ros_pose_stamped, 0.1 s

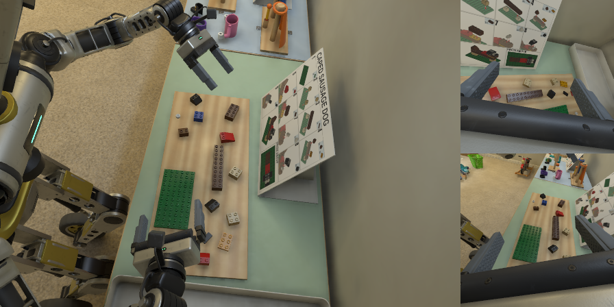R 403 -165 283, -2 94 -33, 92 14 36, 110. L 508 225 307, 68 -50 -54, -41 -87 29, 110. Base. Camera 445 -465 947, 10 56 -82, 99 -3 11
right_pose: {position: {x: 0.4025, y: -0.1653, z: 0.2835}, orientation: {x: -0.446, y: -0.682, z: -0.480, w: 0.325}}
right_gripper: {position: 0.1100}
left_pose: {position: {x: 0.5079, y: 0.2247, z: 0.3065}, orientation: {x: 0.869, y: -0.125, z: 0.422, w: 0.227}}
left_gripper: {position: 0.1100}
base: {forward: 0.0000, left: 0.0000, turn_left: 0.000}

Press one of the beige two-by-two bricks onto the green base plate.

right_pose: {position: {x: 0.4025, y: -0.1655, z: 0.2835}, orientation: {x: -0.446, y: -0.682, z: -0.480, w: 0.325}}
left_pose: {position: {x: 0.5237, y: 0.1910, z: 0.2742}, orientation: {x: 0.882, y: -0.151, z: 0.379, w: 0.236}}
